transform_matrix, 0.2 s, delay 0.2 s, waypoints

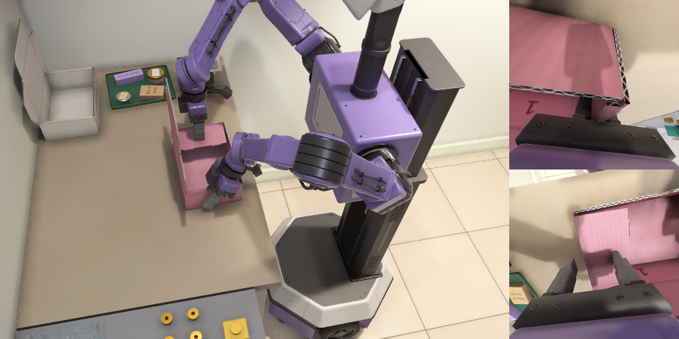R 460 -152 84, 0 0 -100, -5 100 0, 66. L 462 72 24, 50 5 -87, -5 100 3, 14. Base. Camera 526 818 1047, -16 -62 -77, -98 20 4
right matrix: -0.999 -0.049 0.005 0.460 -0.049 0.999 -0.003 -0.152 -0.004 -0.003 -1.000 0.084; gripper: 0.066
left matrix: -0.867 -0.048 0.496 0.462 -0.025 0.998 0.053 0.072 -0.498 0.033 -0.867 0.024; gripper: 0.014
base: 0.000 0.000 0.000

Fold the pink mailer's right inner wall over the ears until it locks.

right matrix: -0.998 -0.059 -0.002 0.459 -0.059 0.998 0.004 -0.148 0.001 0.004 -1.000 0.036; gripper: 0.050
left matrix: -0.859 -0.051 0.509 0.463 -0.008 0.996 0.087 0.074 -0.511 0.071 -0.857 0.021; gripper: 0.006
base: 0.000 0.000 -0.001
